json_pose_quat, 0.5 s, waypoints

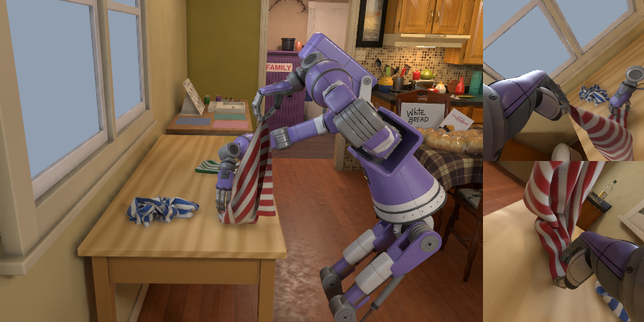R 548 -26 819, 1 12 -99, 13 98 12, 38, tips 15 20 125, 21 73 126, 4 73 126, -13 74 122. L 435 145 1202, 26 -4 -97, -95 16 -26, 0, tips 16 -45 121, 21 -57 124, 4 -54 124, -13 -53 121. Base. Camera 517 1385 1450, -1 -95 -30, -100 1 2
{"right": {"position": [0.548, -0.026, 0.819], "rotation": [0.001, 0.064, 0.996, 0.061], "gripper": 0.038, "thumb": [0.015, 0.020, 0.125], "index": [0.021, 0.073, 0.126], "middle": [0.004, 0.073, 0.126], "ring": [-0.013, 0.074, 0.122]}, "left": {"position": [0.435, 0.145, 1.202], "rotation": [0.085, -0.641, 0.757, -0.099], "gripper": 0.000, "thumb": [0.016, -0.045, 0.121], "index": [0.021, -0.057, 0.124], "middle": [0.004, -0.054, 0.124], "ring": [-0.013, -0.053, 0.121]}, "base": [0.000, 0.000, 0.000]}

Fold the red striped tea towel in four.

{"right": {"position": [0.547, -0.026, 0.813], "rotation": [0.000, 0.063, 0.996, 0.060]}, "left": {"thumb": [0.017, -0.052, 0.118], "index": [0.021, -0.051, 0.122], "middle": [0.004, -0.054, 0.123]}}
